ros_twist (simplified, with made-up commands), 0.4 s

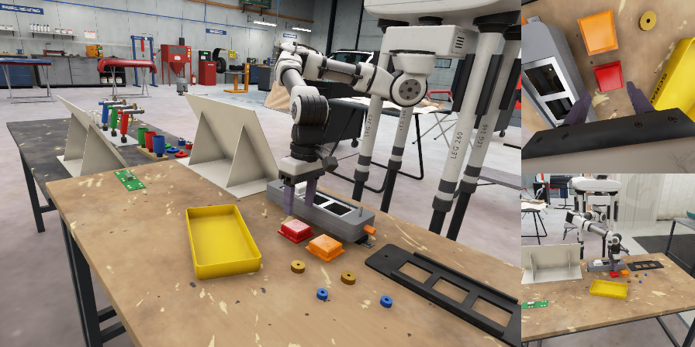R 712 31 82, 0 0 -100, 100 3 0, 64. Base. Camera 1220 460 407, -62 -70 -36, -76 65 6

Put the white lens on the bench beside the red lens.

twist: {linear: {x: -0.124, y: -0.117, z: 0.100}, angular: {x: -0.01, y: -0.01, z: 0.00}}
gripper: {position: 0.067}
cmd_vel: {linear: {x: 0.000, y: 0.000}, angular: {z: 0.000}}
